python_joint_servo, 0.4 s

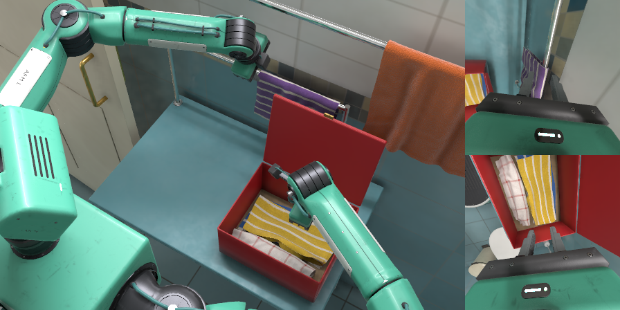R joints 84 68 -88 126 -104 82 -33, 498 -309 238, 21 0 -98, 98 3 21, 32. L joints 105 9 -104 73 82 -71 -22, 755 -17 345, 46 0 -89, 89 2 46, 35. Torso joints 689. Base. Camera -87 -480 1328, 48 31 -82, 53 -85 -1
right.servo_j([1.472, 1.182, -1.535, 2.203, -1.818, 1.437, -0.569])
right.gripper.move(0.032)
left.servo_j([1.829, 0.164, -1.814, 1.270, 1.429, -1.242, -0.387])
left.gripper.move(0.035)
torso.move(0.689)
base.move(0.000, 0.000, 0.000)

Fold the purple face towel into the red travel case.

right.servo_j([1.482, 1.182, -1.550, 2.203, -1.818, 1.430, -0.568])
left.servo_j([1.786, 0.137, -1.811, 1.190, 1.428, -1.223, -0.434])
torso.move(0.691)
